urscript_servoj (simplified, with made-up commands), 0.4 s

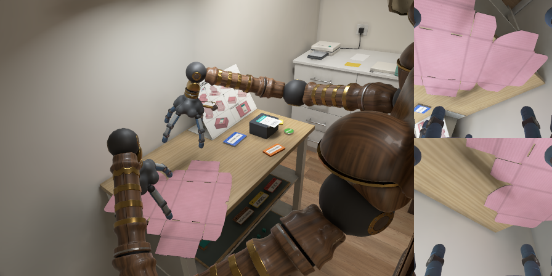R joints 18 73 -62 74 62 -92 -44, 872 -23 999, 24 20 -95, -2 98 20, 195, tips 0 -110 179, 109 0 179, 0 109 179, -109 0 179. L joints 62 63 -66 111 71 -102 -52, 686 336 999, 24 -20 -95, 2 98 -20, 195, tips 0 110 179, 110 0 179, 0 -110 179, -110 0 179. Torso joints 281. Base. Camera -8 702 1683, 60 -59 -54, -74 -67 -10
right: servoj([0.3203, 1.2719, -1.0876, 1.2950, 1.0827, -1.6087, -0.7602])
right: rq_move(0)
right: set_thumb([0.000, -0.110, 0.179])
right: set_index([0.109, 0.000, 0.179])
right: set_middle([0.000, 0.109, 0.179])
right: set_ring([-0.109, 0.000, 0.179])
left: servoj([1.0839, 1.1059, -1.1438, 1.9456, 1.2434, -1.7876, -0.9019])
left: rq_move(0)
left: set_thumb([0.000, 0.110, 0.179])
left: set_index([0.110, 0.000, 0.179])
left: set_middle([0.000, -0.110, 0.179])
left: set_ring([-0.110, 0.000, 0.179])
set_torso([0.281])
set_base([0.000, 0.000, 0.0000])

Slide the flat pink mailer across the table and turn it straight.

right: servoj([0.3203, 1.2823, -1.0841, 1.2953, 1.0904, -1.6157, -0.7586])
left: servoj([1.0786, 1.1166, -1.1330, 1.9430, 1.2546, -1.7946, -0.8975])
set_torso([0.241])
set_base([0.000, 0.000, -0.0001])
